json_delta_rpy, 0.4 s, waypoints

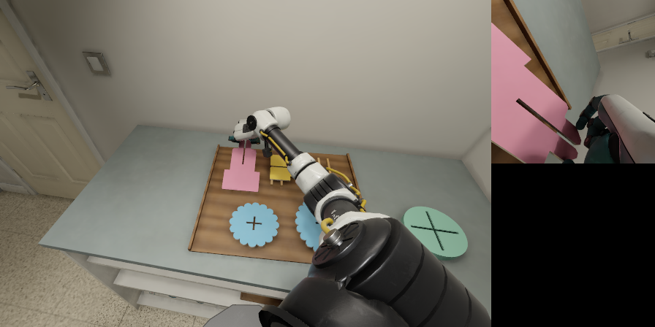R 548 -559 85, 32 -40 -86, 78 63 -1, 25, tips 16 19 107, 16 75 108, 6 44 69, -10 41 61, -21 40 56. Base. Head -45 45. Camera 50 -64 678, 50 -50 -71, -71 -71 0

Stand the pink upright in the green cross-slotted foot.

{"arm": {"position": {"x": -0.2, "y": -0.2, "z": 5.8}, "rotation": {"roll": 0.1, "pitch": 0.0, "yaw": 0.0}, "grip": 0.12, "thumb": {"thumb_x": 0.8, "thumb_y": 11.2, "thumb_z": -3.0}, "index": {"index_x": 1.0, "index_y": -10.1, "index_z": -3.1}, "middle": {"middle_x": 0.0, "middle_y": 0.0, "middle_z": -2.2}, "ring": {"ring_x": 0.3, "ring_y": 0.7, "ring_z": -1.7}, "little": {"little_x": 0.8, "little_y": 0.1, "little_z": 0.0}}, "base": {"forward": -0.2, "left": -0.1, "turn_left": 0.0}, "head": {"pan": 0.1, "tilt": 0.0}}
